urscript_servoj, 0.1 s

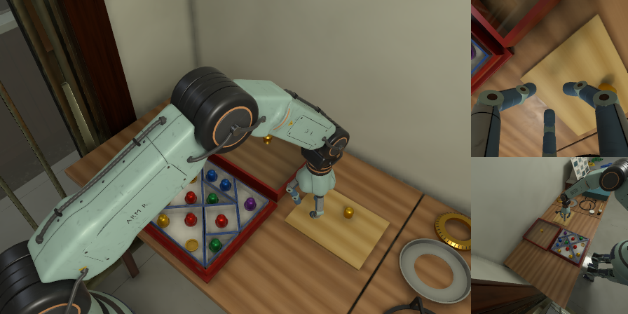R joints 14 48 79 3 46 53, 558 -142 76, -1 1 -100, 36 -93 -1, 44, tips 0 -30 147, 26 15 147, -26 15 147. Torso joints 276. Base. Camera -8 -378 920, 50 44 -75, 65 -76 -1
servoj([0.2404, 0.8353, 1.3776, 0.0502, 0.8052, 0.9260])
rq_move(176)
set_thumb([0.000, -0.030, 0.147])
set_index([0.026, 0.015, 0.147])
set_middle([-0.026, 0.015, 0.147])
set_torso([0.276])
set_base([0.000, 0.000, 0.0000])

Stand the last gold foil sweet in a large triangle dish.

servoj([0.2912, 0.9733, 1.0878, 0.0504, 0.9498, 0.9344])
rq_move(175)
set_index([0.027, 0.015, 0.147])
